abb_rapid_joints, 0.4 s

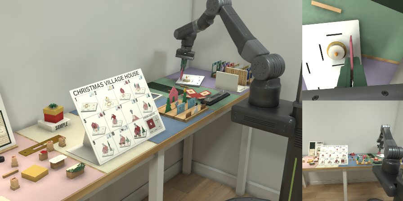R joints 17 61 54 5 59 -131, 695 -244 940, 12 5 -99, 92 37 12, 2. Torso joints 537. Base. Camera -586 1718 1580, 58 -74 -34, -78 -62 2
MoveAbsJ [17.0,61.3,54.2,5.1,59.0,-131.2], vmax, fine, tool0;
g_MoveTo 2.1;
Set_torso [537.1];
Set_base [0.0,0.0,0.0];

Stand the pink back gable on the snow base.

MoveAbsJ [16.8,61.0,54.5,5.1,58.9,-131.0], vmax, fine, tool0;
g_MoveTo 0.0;
Set_base [0.0,0.1,0.0];
